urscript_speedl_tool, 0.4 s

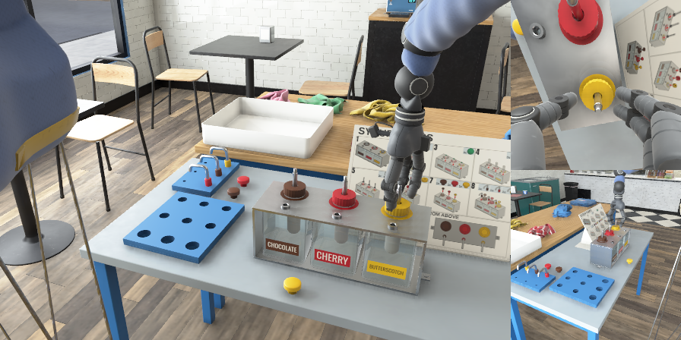R 320 530 941, 0 100 -1, 62 1 79, 58, tips 0 -41 176, 15 40 178, -15 40 178. Base. Camera 727, -1 44 90, 100 2 0

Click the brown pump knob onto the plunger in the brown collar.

speedl(in_tool([0.045, 0.000, -0.175, -0.02, 0.00, -0.25]), a=5)
rq_move(156)
set_thumb([0.000, 0.000, 0.000])
set_index([0.000, 0.000, 0.000])
set_middle([0.000, 0.000, 0.000])
set_base([0.000, 0.000, 0.000])
